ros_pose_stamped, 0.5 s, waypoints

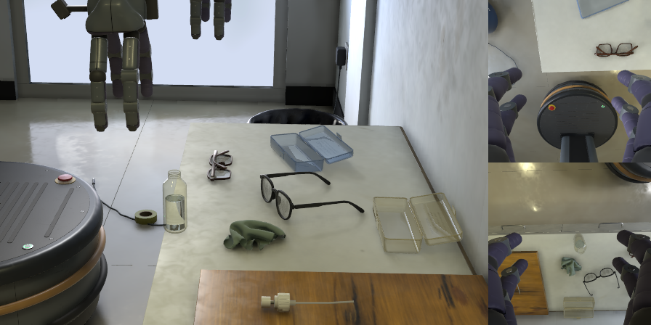R 429 -415 224, 3 0 -100, 0 100 0, 135, tips 22 -77 176, 22 77 176, -22 77 176, -22 -77 176. L 534 39 249, 0 0 -100, -5 -100 0, 136, tips 22 78 176, 22 -78 176, -22 -78 176, -22 78 176. Camera 618 -1554 585, -1 93 -37, 100 2 1
right_pose: {position: {x: 0.4293, y: -0.4152, z: 0.2235}, orientation: {x: 0.000, y: 1.000, z: -0.001, w: 0.017}}
right_gripper: {position: 0.1353}
right_thumb: {thumb_x: 0.0221, thumb_y: -0.0774, thumb_z: 0.1762}
right_index: {index_x: 0.0221, index_y: 0.0771, index_z: 0.1764}
right_middle: {middle_x: -0.0221, middle_y: 0.0771, middle_z: 0.1764}
right_ring: {ring_x: -0.0221, ring_y: -0.0771, ring_z: 0.1764}
left_pose: {position: {x: 0.5337, y: 0.0394, z: 0.2493}, orientation: {x: -1.000, y: 0.027, z: 0.000, w: 0.001}}
left_gripper: {position: 0.1360}
left_thumb: {thumb_x: 0.0221, thumb_y: 0.0776, thumb_z: 0.1761}
left_index: {index_x: 0.0221, index_y: -0.0776, index_z: 0.1762}
left_middle: {middle_x: -0.0221, middle_y: -0.0776, middle_z: 0.1762}
left_ring: {ring_x: -0.0221, ring_y: 0.0776, ring_z: 0.1762}

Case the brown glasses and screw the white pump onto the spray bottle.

right_pose: {position: {x: 0.4953, y: -0.4869, z: 0.2466}, orientation: {x: 0.006, y: 0.988, z: -0.005, w: 0.152}}
right_gripper: {position: 0.1042}
right_thumb: {thumb_x: 0.0221, thumb_y: -0.0643, thumb_z: 0.1760}
right_index: {index_x: 0.0221, index_y: 0.0564, index_z: 0.1761}
right_middle: {middle_x: -0.0221, middle_y: 0.0564, middle_z: 0.1761}
right_ring: {ring_x: -0.0221, ring_y: -0.0564, ring_z: 0.1761}
left_pose: {position: {x: 0.5420, y: -0.0131, z: 0.2465}, orientation: {x: -0.981, y: 0.193, z: 0.002, w: 0.000}}
left_gripper: {position: 0.1057}
left_thumb: {thumb_x: 0.0221, thumb_y: 0.0649, thumb_z: 0.1763}
left_index: {index_x: 0.0221, index_y: -0.0572, index_z: 0.1762}
left_middle: {middle_x: -0.0221, middle_y: -0.0572, middle_z: 0.1762}
left_ring: {ring_x: -0.0221, ring_y: 0.0572, ring_z: 0.1762}
